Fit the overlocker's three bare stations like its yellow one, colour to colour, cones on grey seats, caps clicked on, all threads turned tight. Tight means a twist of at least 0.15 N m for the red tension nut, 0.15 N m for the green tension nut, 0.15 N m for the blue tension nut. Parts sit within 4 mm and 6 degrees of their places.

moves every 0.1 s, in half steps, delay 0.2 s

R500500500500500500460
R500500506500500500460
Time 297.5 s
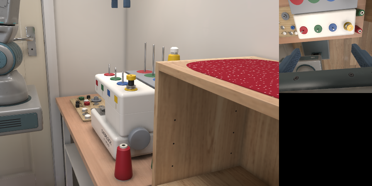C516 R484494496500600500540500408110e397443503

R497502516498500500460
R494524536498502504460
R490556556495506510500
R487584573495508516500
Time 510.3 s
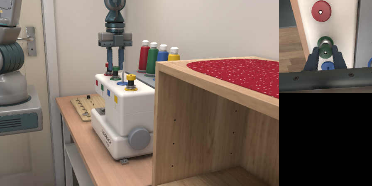C516 R479547504500600500596500529027e403445498

R500500500500614498500
R500500500500614498500
R500500500500614500500
R498500500500614498500
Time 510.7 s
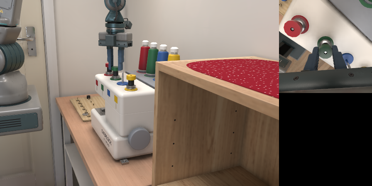C516 R479547504500600500588500453027e403445500

R498500500500614498500
R498500500502614500500
R498500500502614500500
R498500500502614500500
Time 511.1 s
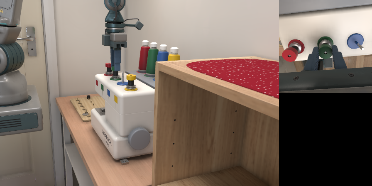C516 R479547504500600500530500404027e402445501

R498500500502614500500e500500498
R498500502502614500500
R498500502502614498500
R498500502502614498500
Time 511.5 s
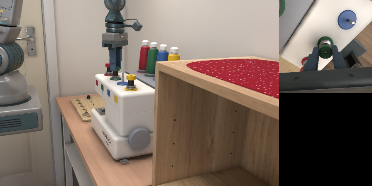C516 R479547504500600499445499416027e403445501

R500500502502614498500
R500500502502614500500
R500500502502614498500
R500500502500616498500
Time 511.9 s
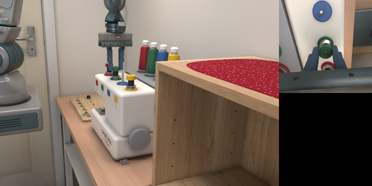C516 R479547504500600500405500470027e403445502

R500500502500616500500
R500500500500618500500
R498500498502610500500
R498500500500574498500
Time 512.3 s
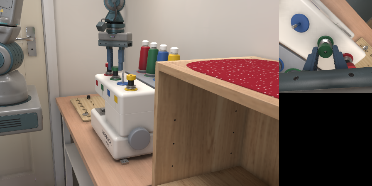C516 R479547504499600500415500553030e403445504

hold
hold
hold
R500500500500502500514
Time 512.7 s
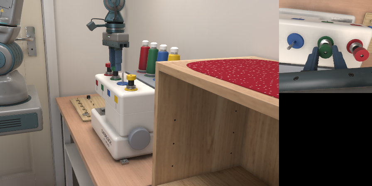C516 R479547504500600500444500583027e403444504

hold
hold
hold
R500490500
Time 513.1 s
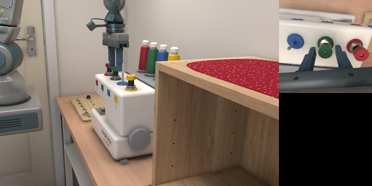C516 R479547504500600500445500583041e403445504

R500476500
R501464520500492500500
R505458552500482500500
R508472589500460500500
R509498613500434500500
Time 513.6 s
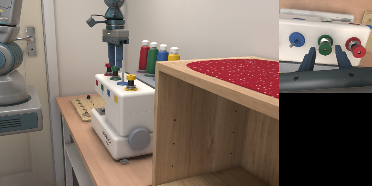C516 R479544505500600500444500583041e401444504

R506526627500414500500
R500540630500408500500e541512521
R492546628500408500500
R484552621500408500500
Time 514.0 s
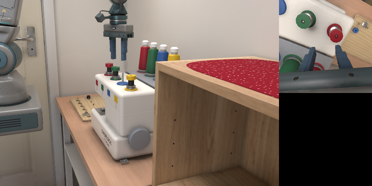C516 R480542525500600500416500554041e403445508

R478556619500408500500
R472560619502408500500
R469562616502408500500
R467564612500408500500
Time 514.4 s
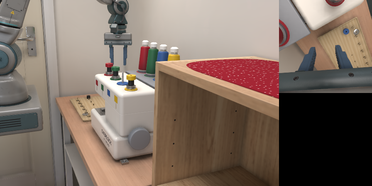C516 R477552550500600499400500493041e412448513

R465566612500408500500
R463566610500408500500e559542546
R463566610500408500500
R463566610500408500500
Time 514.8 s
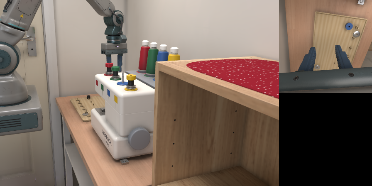C516 R470565573500600500424500435041e422454522

R463566612500408500500
R463566612500408500500
R465568608502410500500
R468572602502412500500
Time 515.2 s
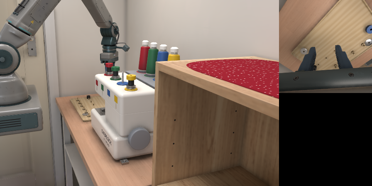C516 R463578595500600499479499402041e433464533

R471574584500432500500e534576562
R480572559500464500500
R488562533
R497544514
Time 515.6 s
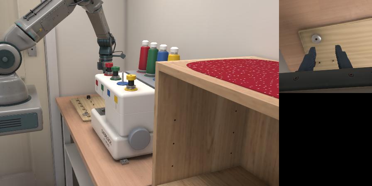C516 R456592615500600500536500407041e441479547

R498524504
R502508500
R500502498
hold
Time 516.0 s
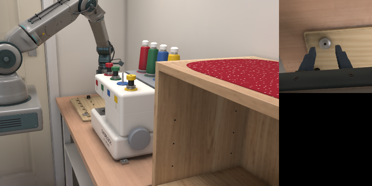C516 R455602620500600500540500408041e442486553

hold
R502506500
R502516502
R502528502
R500534502
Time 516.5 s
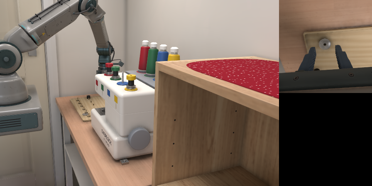C516 R455602619500600500540500408041e443486553

R500530500
R500522500
R500510500
hold
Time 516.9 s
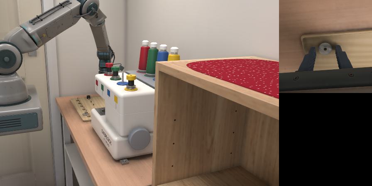C516 R455608620500600500540500408041e443490556

hold
hold
R500500500500500500460
hold
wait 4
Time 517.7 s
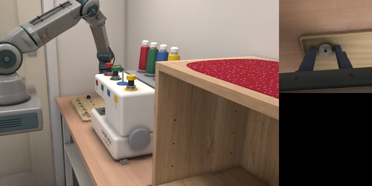C516 R455610620500600500540500408041e444491556

hold
hold
R500496500
R500482500
R502464496
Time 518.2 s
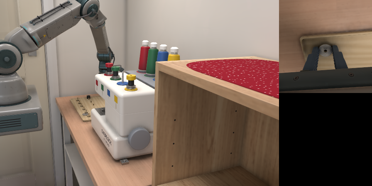C516 R455610620500600500540500408029e444491556

R506438476
R511420451
R519410419e493424415
R525414397e490424401
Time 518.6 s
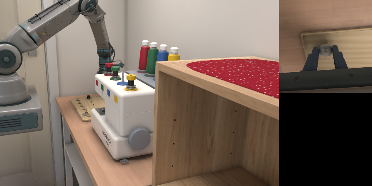C516 R455601617500600500540500408029e443486553

R527420385e483424395
R525420383e472428398
R525420383e464432400
R525420383e456438403
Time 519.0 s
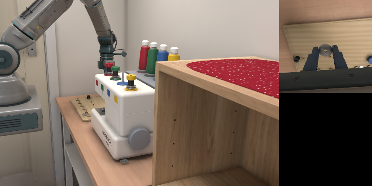C516 R460584597500600500540500408029e440471535

R527420383e446444408
R527420383e437448416
R527420383e431452425
R525420385e426456437
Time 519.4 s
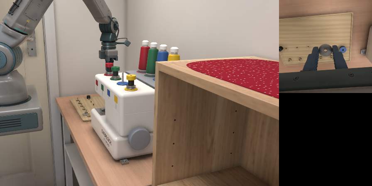C516 R466568574500600500540500408029e431458515

R525422383e421462449
R527422383e422468463
R528426381e426474473
R528430380
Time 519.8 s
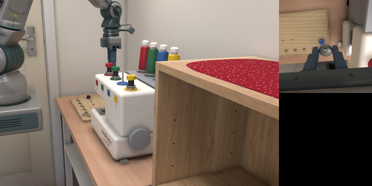C516 R472551548500600500540500408029e412448501

R528440374
R530448372
R531460366
R531472364
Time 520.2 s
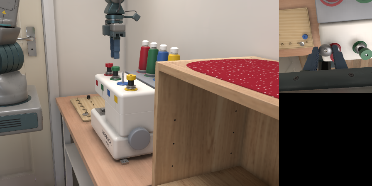C516 R477539527500600501540501408029e403445498

R531486364
R530500370
R525522393498500500500
R517538423e525512457
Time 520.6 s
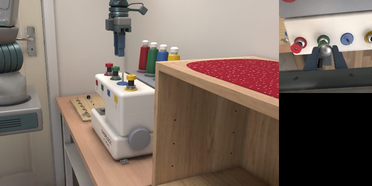C516 R483534500500600501540501408029e400444494

R509542460
R503532486
R500518500
hold
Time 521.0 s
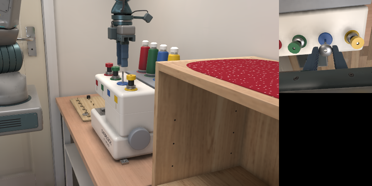C516 R486541486500600500540500408029e405447486

hold
hold
R500500502
hold
hold
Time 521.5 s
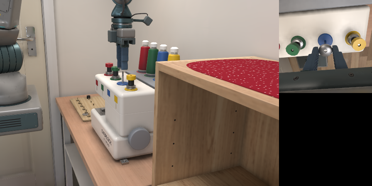C516 R486543487500600500540500408029e406447486

R502504500
R502508500
R502514500
R500520500
R500534500
R500548500
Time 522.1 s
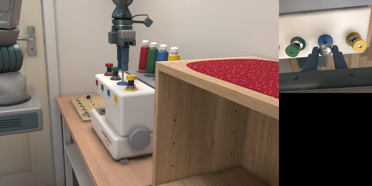C516 R486545487500600500540500408029e407448485

R500548500
R500538500
R500520502
hold
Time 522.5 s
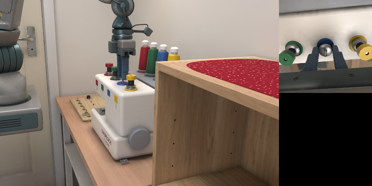C516 R486553487500600500540500408029e411449483

hold
hold
R500500500500500500512
hold
hold
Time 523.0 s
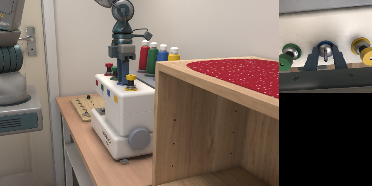C516 R486555487500600500540500408029e412450483

hold
R500492500
R500476500
R500452504500500500496
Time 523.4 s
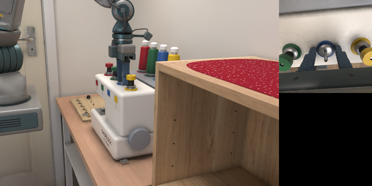C516 R486554487500600500540500408041e411450483

R499428512
R493426542500488500500
R489444585500468500500
R480468621500450500500
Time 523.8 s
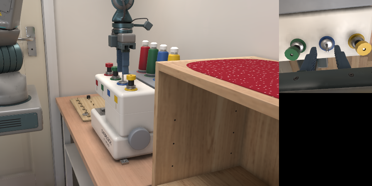C516 R486544488500600500540500408037e408448485

R475482637500444500500
R465494636500442500500e488494527
R458510632500444500500
R448534619500444500500
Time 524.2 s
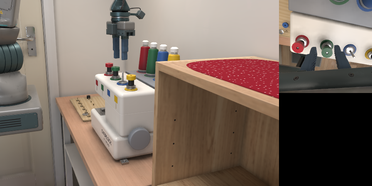C516 R482538512500600500568500427037e403445493

R437554608502444500500
R428574592502442502500
R423588573502444500500
R422598561500444500500
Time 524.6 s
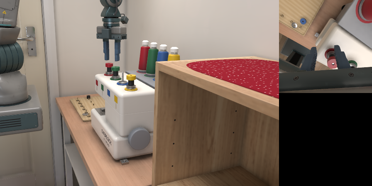C516 R469547537500600500593500463037e403445498

R420602553500444500500
R421604549500444500500
R423608545502444500500e579532515
R431612540502450500500
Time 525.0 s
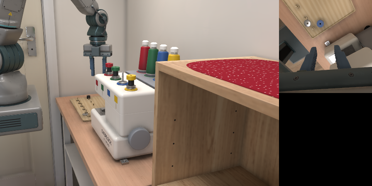C516 R455565547500600499600500496037e409446499

R442616534500460500500
R456610525500476500500
R471598516500488500500
R488574505
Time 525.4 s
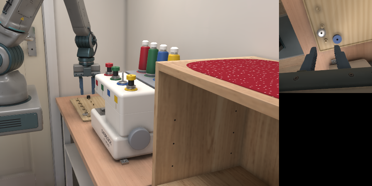C516 R441590555500600500596500529037e429456510

R496550502500500500500
R500526500
hold
hold
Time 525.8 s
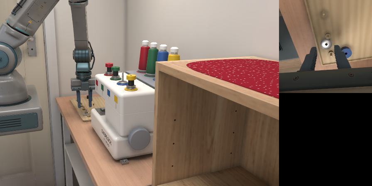C516 R439601555500600500595500530037e435461520

R500500500
R500500500
R500498500500500500515
R498484498500498500500
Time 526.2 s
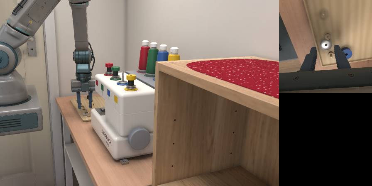C516 R439602555500600500595500530037e435462521

R496472498500494500500
R490480493500488500500
R487500491500484500500
R488518493500488500500
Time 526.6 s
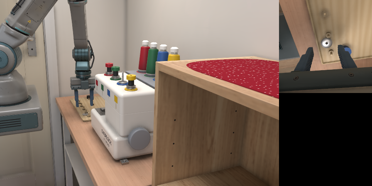C516 R439598555500600500594500533052e434460519

R494522498500494500500
R498516500
hold
hold
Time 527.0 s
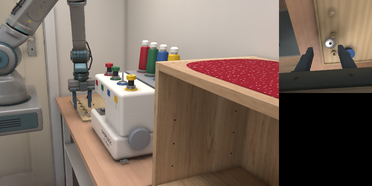C516 R437602554500600500592500539052e434461520

hold
R504508500
R508516502
R508528502
R504534502
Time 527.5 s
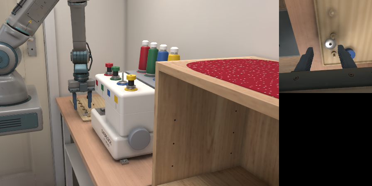C516 R437602554500600500592500539052e434462522

R500530500e512520531
R498522500
R496512496
R490504495
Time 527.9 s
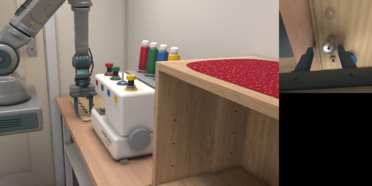C516 R438609555500600500592500539052e438466528

R486500495
R488500495
R492500497
hold
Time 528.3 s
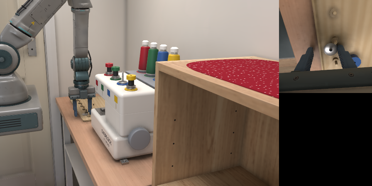C516 R436610554500600500592500539052e436466531

R498492500
R498488500
R498484498
R496486498
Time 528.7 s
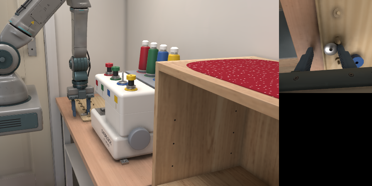C516 R435609553500600500592500539052e435465531

R498490498
hold
R500500504
R498500508
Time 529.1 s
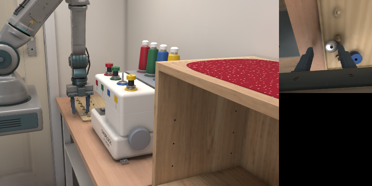C516 R435607553500600500592500539052e435463528

R497500510
R498500508
hold
hold
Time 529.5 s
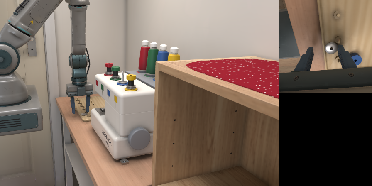C516 R434606554500600500592500539052e435464528

R500502500
R502506500
R508506502
R514500503
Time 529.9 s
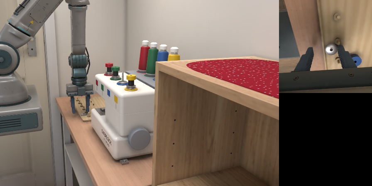C516 R434607555500600500592500539052e435464529

R514486503
R510474503
R504472502
R500478500
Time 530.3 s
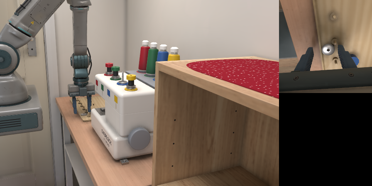C516 R436607555500600500592500539052e436464527

R500488500
R500494500
hold
hold
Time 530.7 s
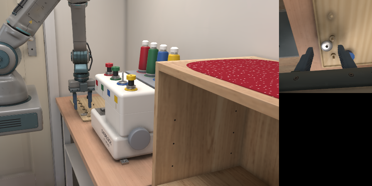C516 R437602555500600500592500539052e435462522

hold
R502504498500512500485
R506510496500524500500
R506520496500524500500
R504530496500518500500
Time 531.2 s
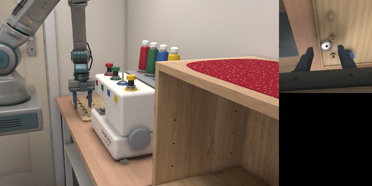C516 R437602555500600500594500535037e435462523

R500530498
R500524500
R500516500
R502508500
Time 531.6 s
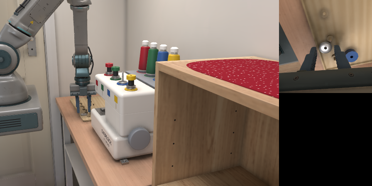C516 R438608555500600500597500524037e436465530

R506504500
R512504503
R518504503
R522504505
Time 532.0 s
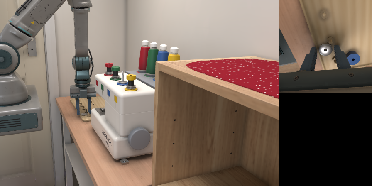C516 R438609555500600500597500525038e437466530

R524504506
R516504505
R512504503
R506506500
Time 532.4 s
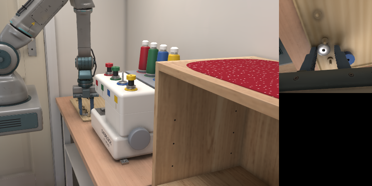C516 R441609556499600500597501525037e439467527

hold
hold
hold
hold
